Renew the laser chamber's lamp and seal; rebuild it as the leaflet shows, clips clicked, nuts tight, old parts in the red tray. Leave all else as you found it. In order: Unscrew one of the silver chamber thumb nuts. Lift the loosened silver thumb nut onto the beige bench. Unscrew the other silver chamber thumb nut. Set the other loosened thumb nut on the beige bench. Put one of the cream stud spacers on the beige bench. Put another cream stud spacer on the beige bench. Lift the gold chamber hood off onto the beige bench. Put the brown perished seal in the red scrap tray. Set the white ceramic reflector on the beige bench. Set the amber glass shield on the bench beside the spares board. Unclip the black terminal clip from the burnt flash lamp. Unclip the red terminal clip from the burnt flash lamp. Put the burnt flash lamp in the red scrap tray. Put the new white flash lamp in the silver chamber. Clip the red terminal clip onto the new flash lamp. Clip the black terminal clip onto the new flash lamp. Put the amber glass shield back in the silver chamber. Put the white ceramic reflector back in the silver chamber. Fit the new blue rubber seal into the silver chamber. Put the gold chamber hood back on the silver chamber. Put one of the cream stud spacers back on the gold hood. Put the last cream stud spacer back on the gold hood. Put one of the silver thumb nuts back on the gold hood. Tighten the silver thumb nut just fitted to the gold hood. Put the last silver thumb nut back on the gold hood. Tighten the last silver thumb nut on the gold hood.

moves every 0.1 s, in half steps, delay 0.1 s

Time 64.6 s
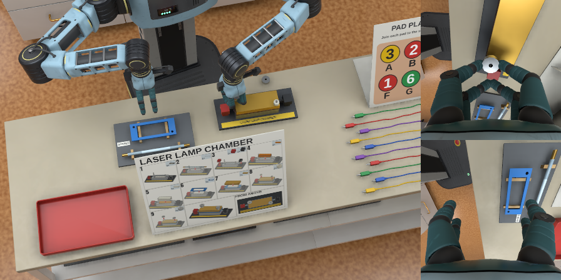C567 R441922471500600500516500401112t519434631i519566631m481566631r481434631e367886476 L507933470500600500550501413020t519518630i519482631m481495626r481505626e561877525

L523498492500348498500
L524496496500348498500
L525496502500348500500
L523496506500356500500
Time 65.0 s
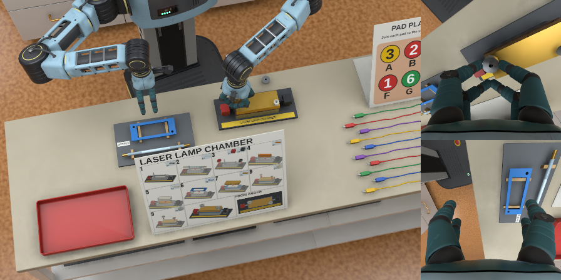C567 R441922471500600500516500401112t519434631i519566631m481566631r481434631e367886476 L511933468500600500598500482020t519518630i519482631m481495626r481505626e561874526

L517498507500396500500
hold
hold
hold
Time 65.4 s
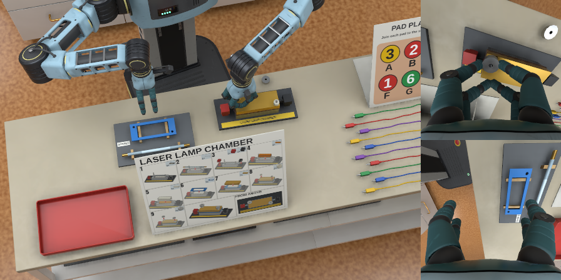C567 R441922471500600500516500401112t519434631i519566631m481566631r481434631e367886476 L514933468500600500589500545020t519518630i519482631m481495626r481505626e562873528

hold
L500496502500500500500
L498496502500502500500t500485494i500525488m500515491r500485491
L498498502500510500500t499500500i500500499m500501500r500501500
L494498501500538500500t500502500i500498500m500498500r500502500
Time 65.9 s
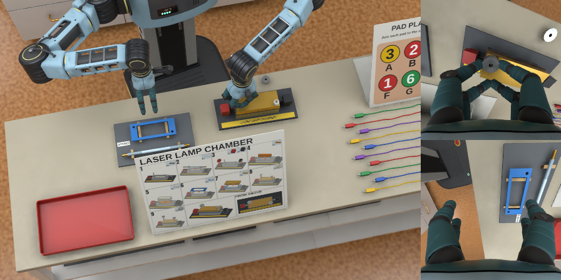C567 R441922471500600500516500401112t519434631i519566631m481566631r481434631e367886476 L514933468500600500588500547021t519518630i519481631m481495626r481505626e562873528

L486498500500582500500t500504500i500496500m500496500r500503500
L480498499500622500500t500506500i500495500m500490502r500510502
L476498502500644500500t500506500i500495500m500487503r500513503
L477500508500652500500t500502501i500498501m500487504r500513504e492510489
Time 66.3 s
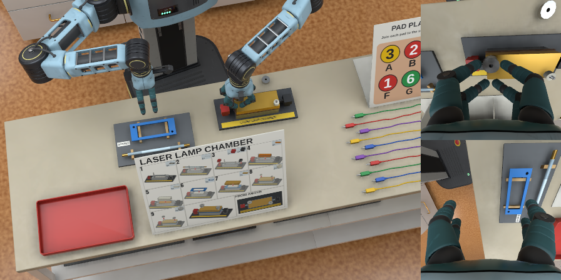C567 R441922471500600500516500401112t519434631i519566631m481566631r481434631e367886476 L511933468500600500600500502031t519524630i519476631m481488627r481512628e561874527

L480500511498654500500i500499500m500490503r500509503
L481500517498654500500r500506502
L485500521500654500500m500496501
L490498524500654500500
